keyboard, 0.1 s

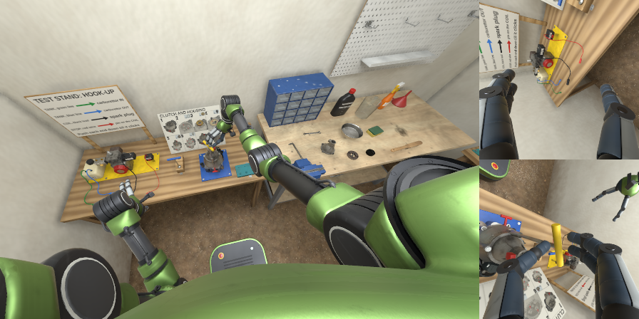R -147 682 521, -60 58 -55, -42 -81 -40, 26, tips 0 -22 146, 12 21 146, -12 21 146. L -457 686 234, -46 65 61, 39 76 -51, 126, tips 0 75 145, 12 -74 147, -12 -74 147. Base. Head -12 58. Camera 1834, 0 85 53, 100 0 0

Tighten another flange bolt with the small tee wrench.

R> a2 f1 s1
